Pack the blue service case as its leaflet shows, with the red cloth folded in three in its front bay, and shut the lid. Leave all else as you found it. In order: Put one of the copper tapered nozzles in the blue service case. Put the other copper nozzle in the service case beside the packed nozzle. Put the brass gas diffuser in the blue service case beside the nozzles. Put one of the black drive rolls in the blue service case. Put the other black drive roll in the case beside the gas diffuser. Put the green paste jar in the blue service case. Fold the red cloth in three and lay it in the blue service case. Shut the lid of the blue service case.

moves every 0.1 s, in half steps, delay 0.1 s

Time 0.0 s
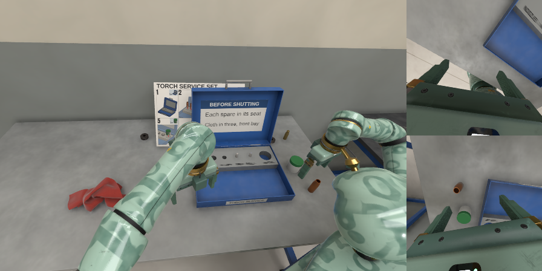C543 R608637358499600500411499453110e675606373 L500627325500600500588500547110e471583259

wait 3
Re503496497 Le500496500
Re505492496 Le500492500
R501500497e506490493 Le499488498
R501502497e507488492 L501502497e499486498
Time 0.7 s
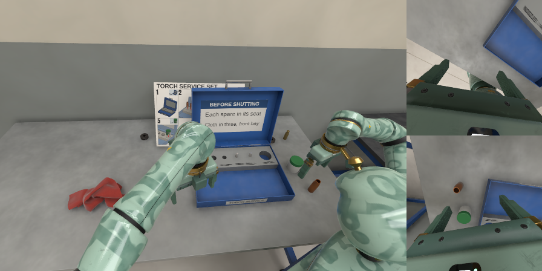C543 R608637358500600500411499454110e676605372 L500627325500600500588500547110e471582259

Re507486490 Le499484498
Re508484490 Le499484498
Re508480490 Le499482498
Re509478487 Le501480497
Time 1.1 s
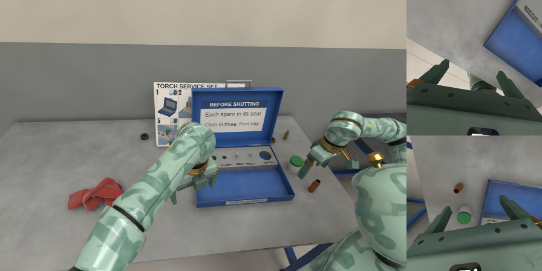C543 R608637358500600500411499454110e677602370 L500627325500600500588500547110e471578259

Re509476487 L500500500e501478497
Re509476487 Le501476497
R501500497e509476485 Le503476497
Re509474485 Le503476497
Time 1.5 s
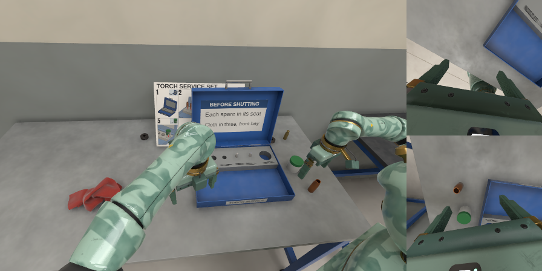C543 R608637358500600500411499454110e679597368 L500627325500600500588500547110e471574259

Re509474485 Le504476498
R502498499e507474486 Le504476498
Re507474486 Le504476498
Re505474487 L502498499e504476498
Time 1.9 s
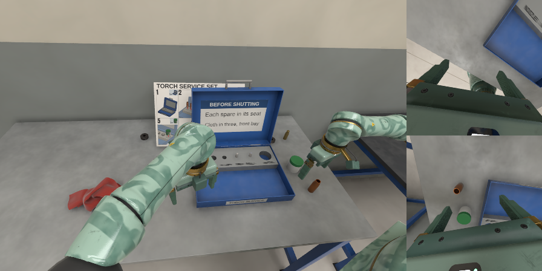C543 R608637358500600500411500454110e680592365 L500627325500600500588500547110e472568259

Re503474488 Le504476498
R501498497e504476489 Le504480498
Re504478489 Le504482498
Re503482492 Le504482498
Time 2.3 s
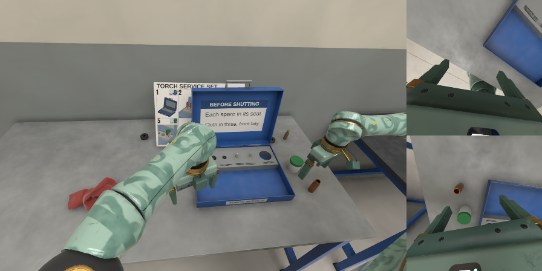C543 R608637358500600500411500454110e681586362 L500627325500600500588500547110e473564259

Re503482492 Le504482498
R501498497e501486493 L501498497e502488499
Re502486495 L500494500e502488499
R502496499 Le501492497
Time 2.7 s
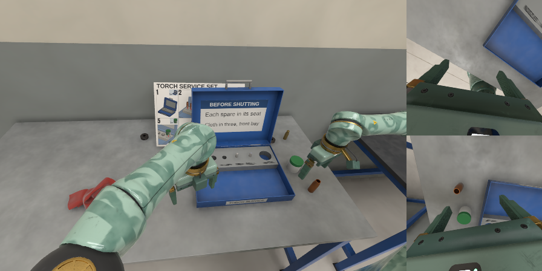C543 R608637358500600500411500454110e681583361 L500627325500600500588500547110e474560259

Re501494497 Le501494497
R500496500
hold
hold
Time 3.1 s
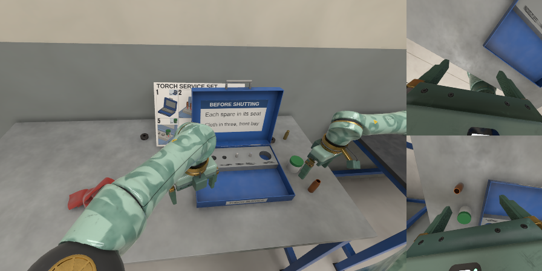C543 R608637358500600500411500454110e681581360 L500627325500600500588500547110e474559259

hold
R511506499500506500500
R522514499500514500460
R532522498500524500460
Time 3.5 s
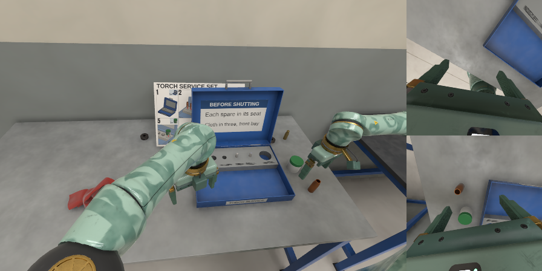C543 R609638358500600500410500457107e682582360 L500627325500600500588500547110e474559259

R539526500500530500464
R541530499500530500500
R539528500500530500500
R532524498500526500500
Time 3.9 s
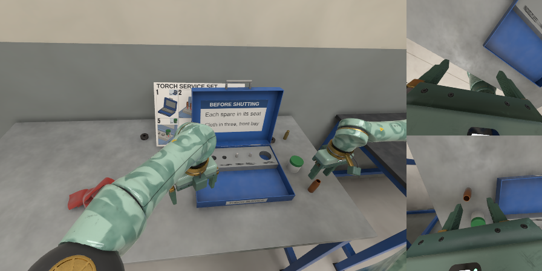C543 R617644358499600500403499476056e689585356 L500627325500600500588500547110e474559259

R526518499502520499500
R515510500
hold
hold
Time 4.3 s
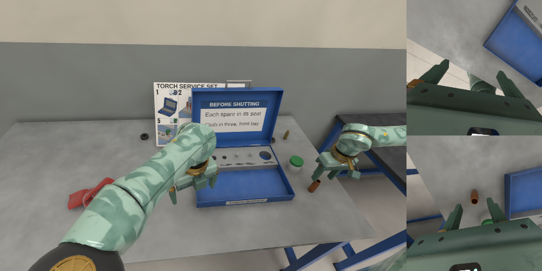C543 R621647358500600500401500487056e694586353 L500627325500600500588500547110e474559259

hold
hold
R500516500
R501536502
R501548502
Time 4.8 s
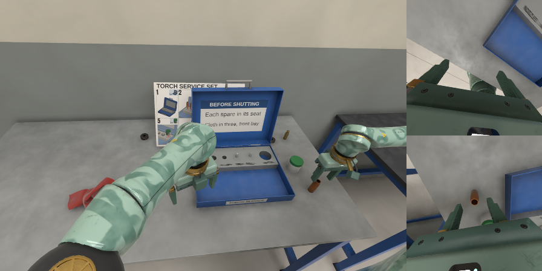C543 R621649358500600500401500487056e694587353 L500627325500600500588500547110e474559259

R501550502
R500546500
R500542500
R500524500
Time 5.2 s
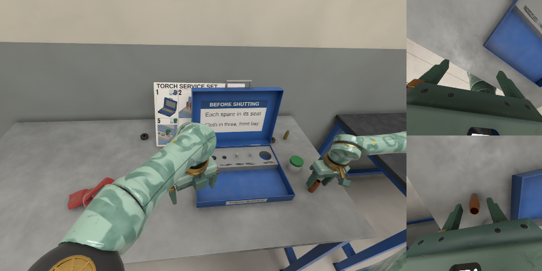C543 R621660359500600500401500487056e693591353 L500627325500600500588500547110e474559259

hold
hold
R502498499500500500462
hold
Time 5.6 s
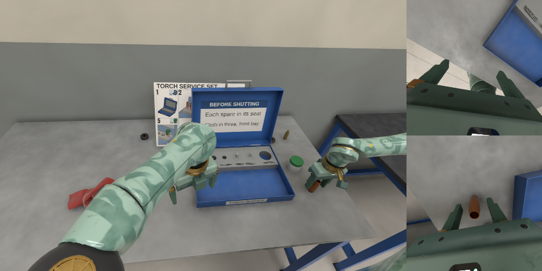C543 R621662359500600500401500487056e692592353 L500627325500600500588500547110e474559259

hold
hold
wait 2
R500474500
R500448500
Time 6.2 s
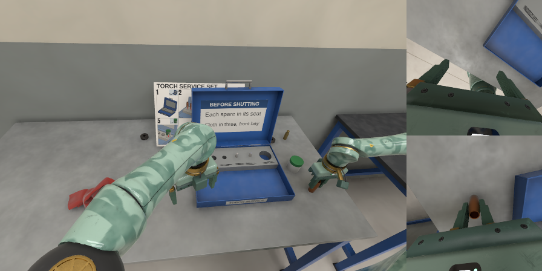C543 R621662359500600500401500487024e693592353 L500627325500600500588500547110e474559259

R500420500
R500410500
R500418500
R500436500
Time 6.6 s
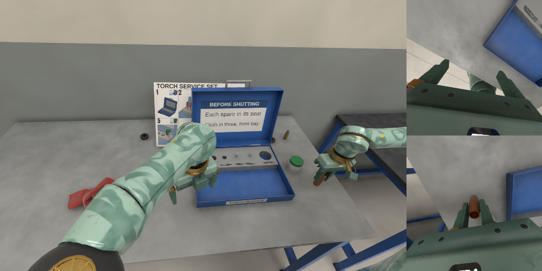C543 R622650359500600501401500487024e694587353 L500627325500600500588500547110e474559259

R500464500
R499488498
hold
hold
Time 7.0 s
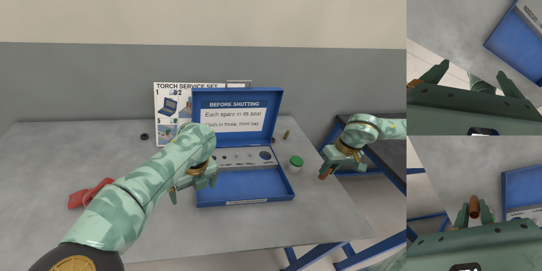C543 R621639359500600500401500487024e694583353 L500627325500600500588500547110e474559259

hold
B502500503
B506500507
R500498500 B511500512
B515500517
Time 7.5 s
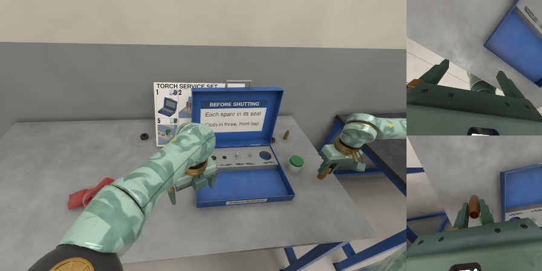C543 R620639360500600500401500486024e693583355 L499626324500600500588500548110e473559258

L500500500 B518500522
B521500526
B524500529
B525500530
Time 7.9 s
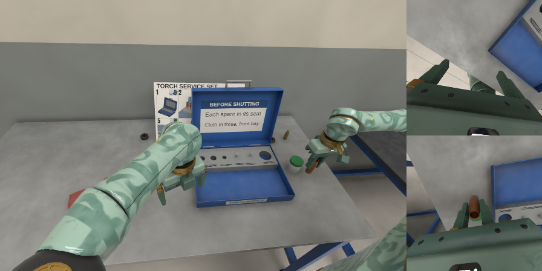C543 R611639366500600500402500481024e682583366 L492627324500600500585500552110e469559257

B525500530
B526501531
B524501529
B522500527
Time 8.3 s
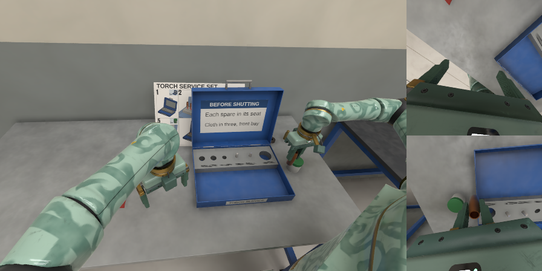C543 R593639376500600500404500472024e666583382 L479627323500600500580500560110e463559254

B520500524
B517500520
B513500515
B509500511
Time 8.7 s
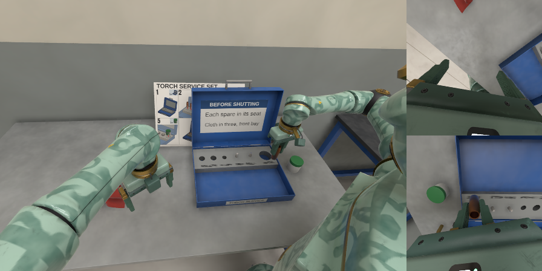C543 R580639382500600500406500465024e652583393 L469627321500600500575500566110e459559251

hold
hold
hold
hold
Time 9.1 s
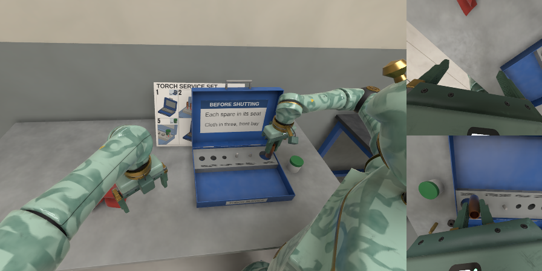C543 R576639384500600500407500463024e648583396 L466627320500600500574500567110e457559250

hold
R474502501500502500500
R444506503500506500500
R415512506500510500500
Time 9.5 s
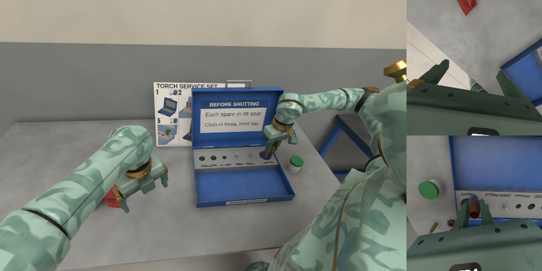C543 R574639384500600500407500464024e646583396 L467627320500600500574500567110e458559250

R402514507501510502500
R395514506501510502500
R395514506503512501500
R391514508503512501500
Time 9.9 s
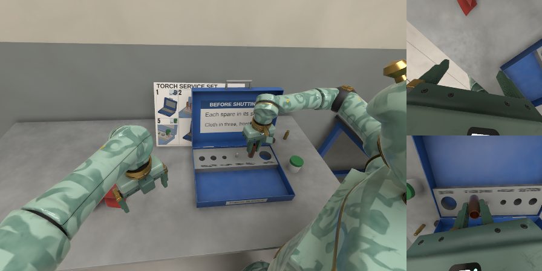C543 R555642385500600500405500470024e626586399 L466627320500600500574500567110e458559250

R393514507501512502500
R393514507501512502500
R393514507501512502500
R393514507501510502500
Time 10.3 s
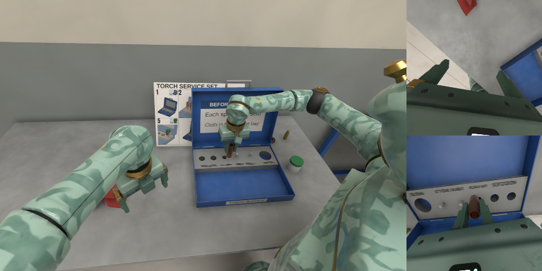C543 R535645386501600499402501478024e604588397 L466627320500600500574500567110e458559250

R396514508503510503500
R411510508503510503500
R432506505501508502500
R461502502501504502500
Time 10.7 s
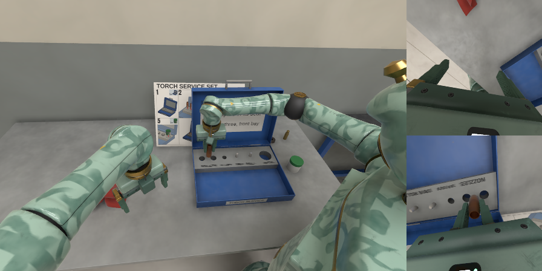C543 R514649388501600500401501486024e584589389 L466627320500600500574500567110e458559250

hold
hold
hold
hold
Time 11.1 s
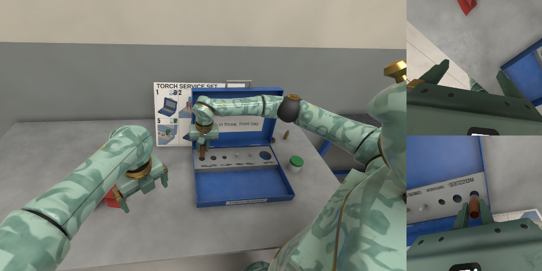C543 R507649388500600500401500488024e579589386 L466627320500600500574500567110e458559250

R500506496
R498514492
R499518494
R501514497
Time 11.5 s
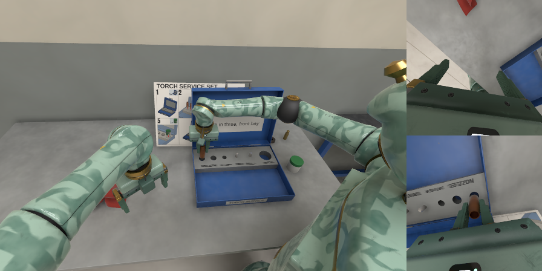C543 R506651388500600500401500488024e579590385 L466627320500600500574500567110e458559250

R502512499
R501510502
R500514500
R502518499
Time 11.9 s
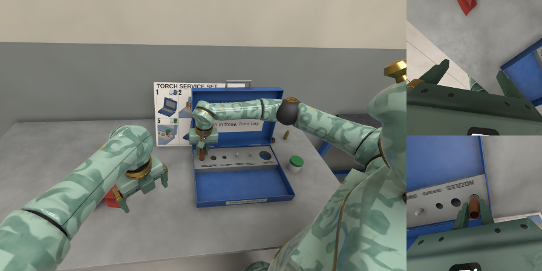C543 R506654387500600500401500488024e579592385 L466627320500600500574500567110e458559250

R502528499
R502534499e499528494
R501526497
hold
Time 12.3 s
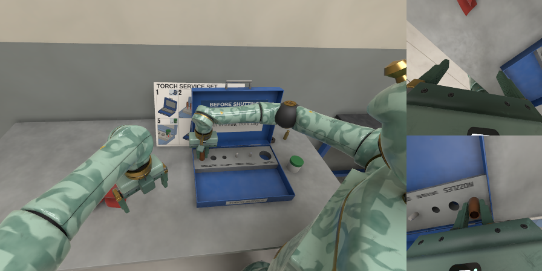C543 R506660387500600500401500488024e579596384 L466627320500600500574500567110e458559250

hold
hold
R500500500500500500510
R500500500500500500508
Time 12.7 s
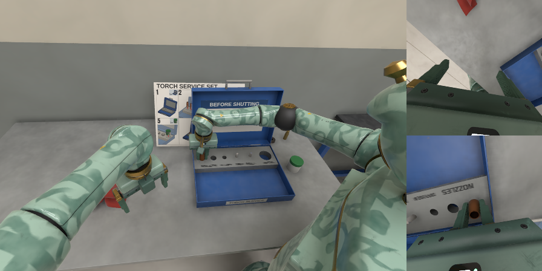C543 R507661387500600500401500488025e579597384 L466627320500600500574500567110e458559250

hold
R502498499
R502482499
R500456500
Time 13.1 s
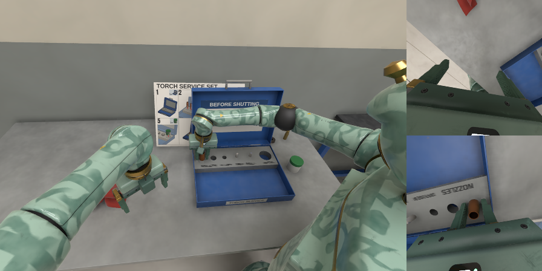C543 R507661387500600500401500488032e579597384 L466627320500600500574500567110e458559250

R519440498501502502500
R552440494499504503500
R584456492497506503500
R605468489497508503500
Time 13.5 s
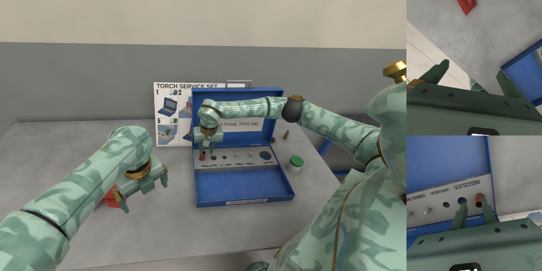C543 R513650387499600500401499490032e584591389 L466627320500600500574500567110e458559250

R609474488497510503500
R609476488497510503500
R610480491495510504500e614504523
R614482498495512504500e619506514
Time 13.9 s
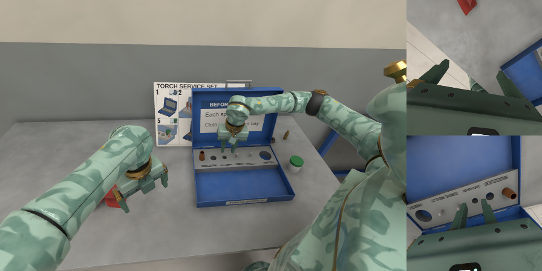C543 R535644385495600500400495497032e607590397 L466627320500600500574500567110e458559250

R613484506495512504500
R609484507495514504500
R611486511494516507500
R609490516494516507500
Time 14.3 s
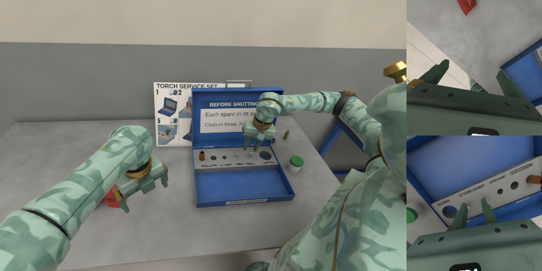C543 R555641386491600498401491505032e632590399 L466627320500600500574500567110e458559250

R609492522494518507500
R606492529493520508500
R604494534492522510500
R600498540492522510500
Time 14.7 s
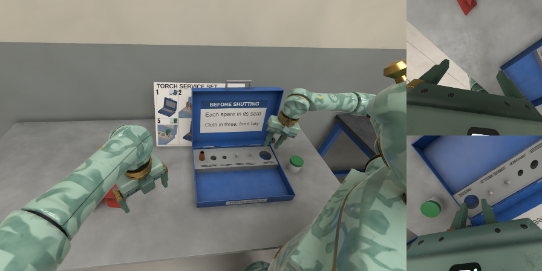C543 R580639391483598496403484520032e659586391 L467627320500600500574500567110e457559250

R595500549490524511500
R591504555488528512500
R584506563488530512500
R575508567486530513500
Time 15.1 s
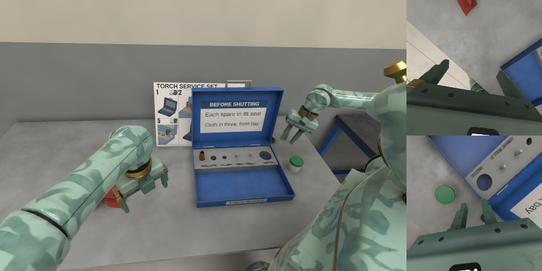C543 R600640402473596492411478539032e679579377 L466627320500600500574500567110e457559250

R560512569484530514524
R545512570484532514500
R532514569484532514500
R518514569484530514500
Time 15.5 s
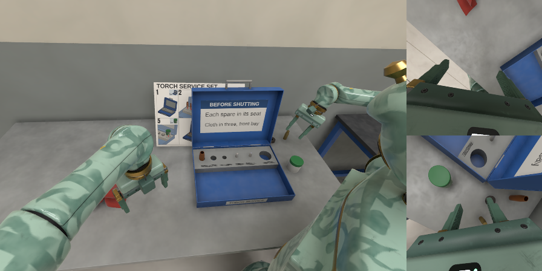C543 R610642415462592489422475558056e683576371 L467627320500600500574500567110e457559250

R504514566482530513500
R490514564480530514500
R472512559479530512500
R457512555479528512500
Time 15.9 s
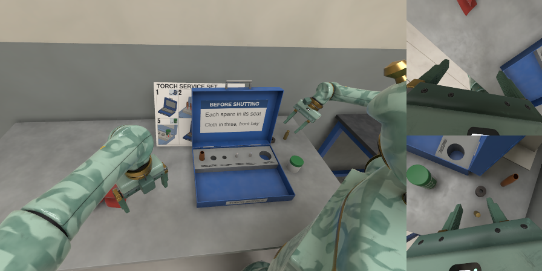C543 R611645430449585486442478578056e678580377 L467627320500600500574500567110e458559250

R443510548479528512500
R428508544479528512500
R412506538477526513500e431526542
R397502530476524511500
